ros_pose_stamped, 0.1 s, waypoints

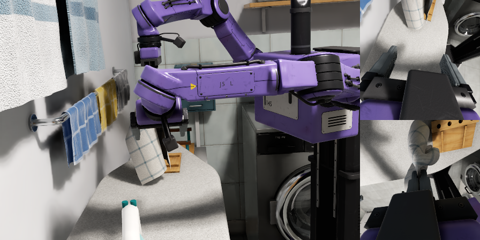R 529 -34 424, 0 1 -100, -39 -92 -1, 6. L 593 215 365, -20 -76 -62, -97 26 0, 94. Base. Camera 852 1120 612, -32 -92 -23, -94 34 -7
right_pose: {position: {x: 0.5294, y: -0.0345, z: 0.4237}, orientation: {x: -0.980, y: 0.199, z: 0.001, w: 0.003}}
right_gripper: {position: 0.0064}
left_pose: {position: {x: 0.5928, y: 0.2149, z: 0.3655}, orientation: {x: 0.547, y: -0.713, z: 0.269, w: 0.346}}
left_gripper: {position: 0.0940}
base: {forward: 0.0000, left: 0.0000, turn_left: 0.000}

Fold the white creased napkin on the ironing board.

right_pose: {position: {x: 0.5289, y: -0.0349, z: 0.4257}, orientation: {x: -0.983, y: 0.184, z: 0.001, w: 0.003}}
right_gripper: {position: 0.0065}
left_pose: {position: {x: 0.5929, y: 0.2151, z: 0.3658}, orientation: {x: 0.547, y: -0.713, z: 0.269, w: 0.346}}
base: {forward: 0.0000, left: 0.0000, turn_left: 0.001}
